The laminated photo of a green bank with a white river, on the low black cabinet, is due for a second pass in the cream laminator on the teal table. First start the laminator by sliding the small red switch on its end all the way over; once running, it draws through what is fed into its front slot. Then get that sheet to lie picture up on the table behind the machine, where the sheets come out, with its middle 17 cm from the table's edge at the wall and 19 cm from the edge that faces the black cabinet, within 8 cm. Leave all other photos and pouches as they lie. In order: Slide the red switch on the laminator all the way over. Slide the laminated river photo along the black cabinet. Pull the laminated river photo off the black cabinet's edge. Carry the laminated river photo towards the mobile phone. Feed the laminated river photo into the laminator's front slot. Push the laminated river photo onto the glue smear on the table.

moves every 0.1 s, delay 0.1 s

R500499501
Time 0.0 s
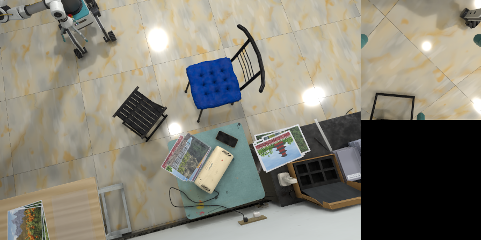C578 R301918498500600500587500549175t500404700i583548700m417548700e210851498

R496497497499498501500
R489494490497495502500
R480491482495491504500
R471488475494487506500
R465485469493484508500
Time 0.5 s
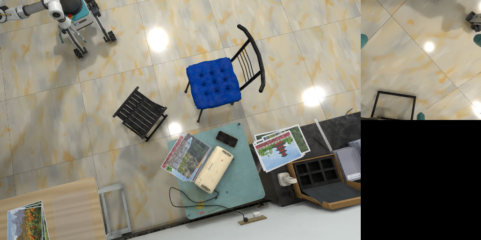C578 R297917494498600497584504555175t500404700i583548700m417548700e208850497

R462483464492481509500
R460481461491480509500
R460479458491480510500
R461478458491480510500
R462477457491480510500
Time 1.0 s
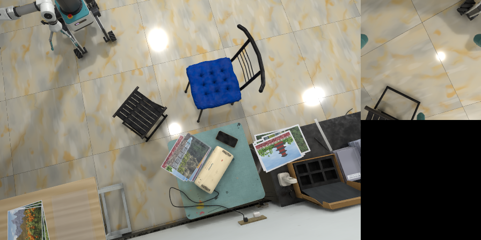C578 R281910478488598484566520573175t500404700i583548700m417548700e199840491

R464476457490479510500
R465476457490479510500
R468474456490479510500
R469474457490480510500
R471472457490480509500
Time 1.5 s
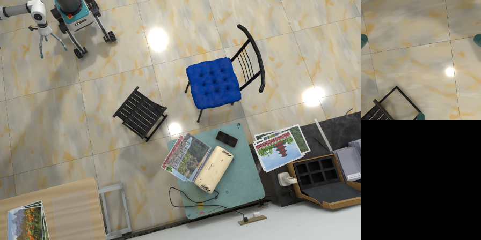C578 R266900459483593467539537584175t500404700i583548700m417548700e189829487

R473472457491480509500
R475471457491480509500
R477470457490479510500
R478470458490479510500
R480470459490479510500
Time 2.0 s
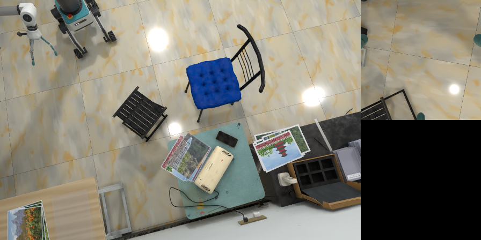C578 R256889440483585451508551585175t500404700i583548700m417548700e179818486

R482469460490480509500
R484469461490480509500
R486468462490480509500
R487468463490479509500
R489468465490479509500
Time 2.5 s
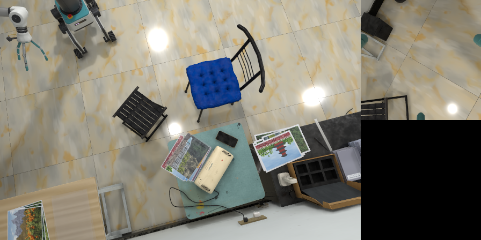C578 R249876423489576436478561576175t500404700i583548700m417548700e170809488

R490468466490479509500
R492468468490479509500
R493468469490479510500
R494468470490479510500
R496468472490479509500
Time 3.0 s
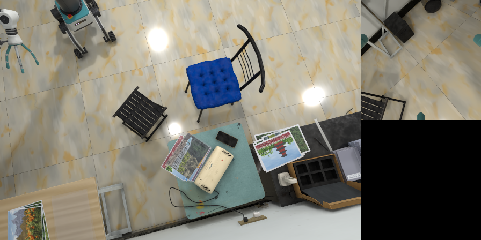C578 R246864408500566425450565557175t500404700i583548700m417548700e162802491

R497468474490480509500
R497468475490480509500
R498469477490479509500
R498470479491479509500
R500470481491479509500
